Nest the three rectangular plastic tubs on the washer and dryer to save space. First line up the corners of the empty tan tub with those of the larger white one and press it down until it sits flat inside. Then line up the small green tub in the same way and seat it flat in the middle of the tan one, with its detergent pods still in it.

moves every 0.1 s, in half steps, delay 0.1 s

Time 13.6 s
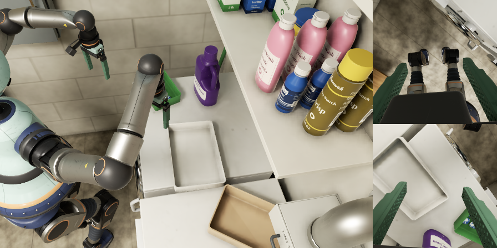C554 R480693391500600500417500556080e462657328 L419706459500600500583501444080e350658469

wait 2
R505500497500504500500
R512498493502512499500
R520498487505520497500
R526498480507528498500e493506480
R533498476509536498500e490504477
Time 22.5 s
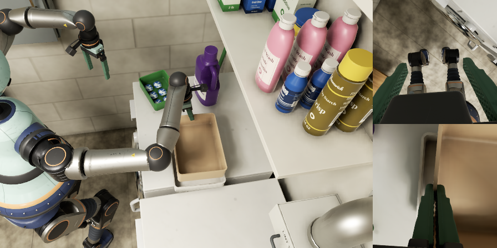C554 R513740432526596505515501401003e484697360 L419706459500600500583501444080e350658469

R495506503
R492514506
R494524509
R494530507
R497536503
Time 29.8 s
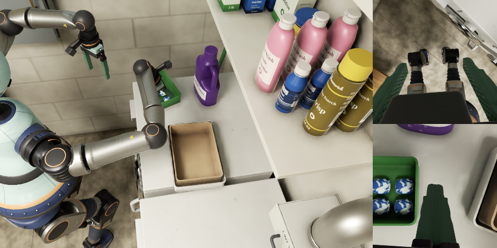C554 R490740462545586523544500410000e480696379 L419706459500600500583501444080e350659469

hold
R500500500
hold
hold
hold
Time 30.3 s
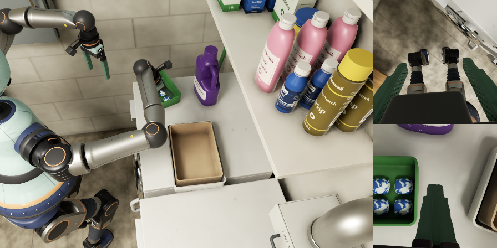C554 R490740462545586522544500410000e480695379 L419706459500600500583501444080e350658469

R493506519500498500540
R487516536500494500540
R486534538500492500540
R489548528500492500540
R492548516500494500540
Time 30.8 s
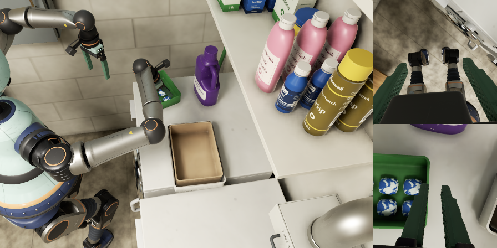C554 R488745469544586524548500412022e478696384 L419706459500600500583501444080e350658469

R497536505500498500540
R499518502500500500540
R500506500500500500535
hold
hold
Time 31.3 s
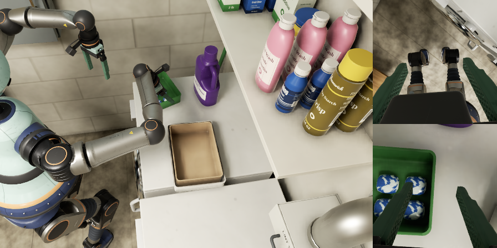C554 R487751470544587525550500413067e478700385 L419706459500600500583501444080e350658469

hold
R501510504500498500500
R502522507
R502532507502498501500
R501536504502498501500
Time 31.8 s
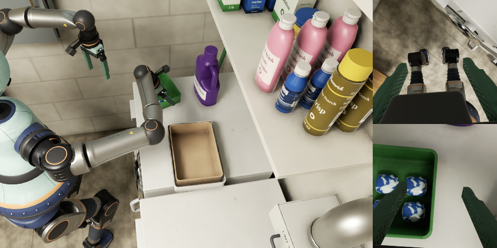C554 R488754471543586525551500414080e477701386 L419706459500600500583501444080e350658469

R500534500
R500528500500498500460
R500524500500498500460
R500516500500500500460
R500508500500500500460
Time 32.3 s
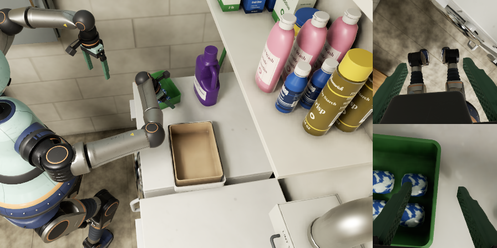C554 R488762472543587526552500414061e477705386 L419706459500600500583501444080e350658469

R500504500500500500468
hold
R500500500500500500462
hold
hold
